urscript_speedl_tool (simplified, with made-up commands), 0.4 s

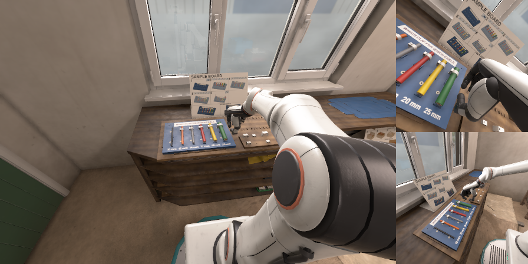R 192 503 578, 0 100 0, -12 0 99, 6, tips 25 47 154, 25 87 157, 9 61 105, -14 57 94, -31 56 84. Base. Head -7 42. Camera 578, 0 67 74, 100 0 0

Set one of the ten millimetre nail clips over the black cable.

speedl(in_tool([-0.217, -0.049, 0.001, 0.00, 0.01, -0.02]), a=5)
rq_move(244)
set_thumb([0.000, 0.000, 0.000])
set_index([0.000, 0.000, 0.000])
set_middle([0.000, 0.000, 0.000])
set_ring([0.000, 0.000, 0.000])
set_little([0.000, 0.000, 0.000])
set_base([0.000, 0.000, 0.000])
set_head([0.00, 0.00])
